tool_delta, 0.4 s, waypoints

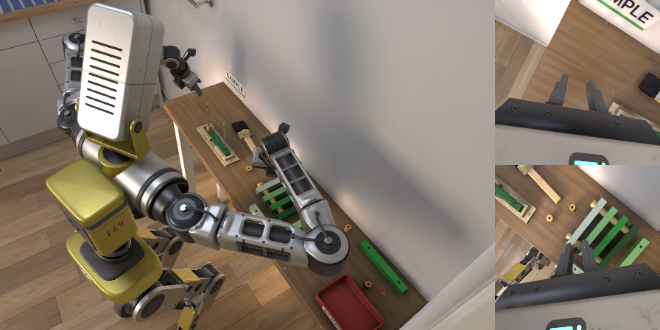R 94 831 705, 6 91 41, 99 0 -13, 17. L -184 891 1155, 29 90 31, 73 0 -68, 34. Base. Camera 973, 2 76 65, 100 -2 0

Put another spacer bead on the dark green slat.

R611375515516501467483 L500500501500500501500 B500500500
